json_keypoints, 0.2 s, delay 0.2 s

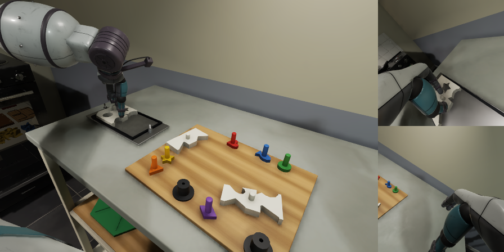R 383 -623 231, 1 0 -100, 94 -34 0, 119, tips 21 -14 152, 30 130 154, 6 130 155. L 719 135 44, 0 2 -100, -69 -72 -2, 12, tips 22 -34 153, 24 -78 154, 9 -54 92. Camera 175 -281 362, 83 24 -51, 29 -96 3
{"right": {"points": [382.4, -623.5, 351.1, 317.8, -599.1, 230.9, 448.4, -646.8, 231.4], "thumb": [21.3, -13.6, 151.9], "index": [29.9, 129.6, 153.6], "middle": [5.8, 130.3, 154.5]}, "left": {"points": [719.9, 132.5, 164.0, 708.4, 123.9, 43.8, 730.4, 147.0, 44.3], "thumb": [21.5, -33.8, 153.0], "index": [23.9, -78.0, 153.9], "middle": [8.6, -54.3, 91.7]}}

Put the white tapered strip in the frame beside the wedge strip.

{"right": {"points": [382.5, -623.4, 351.1, 317.9, -599.0, 230.9, 448.4, -646.7, 231.4], "thumb": [21.2, -13.5, 151.9], "index": [30.0, 129.5, 153.6], "middle": [5.7, 130.2, 154.5]}, "left": {"points": [714.1, 119.8, 201.7, 702.4, 111.4, 81.5, 725.2, 134.1, 82.0], "thumb": [21.8, -34.5, 153.6], "index": [23.1, -81.6, 154.7], "middle": [8.7, -54.2, 92.4]}}
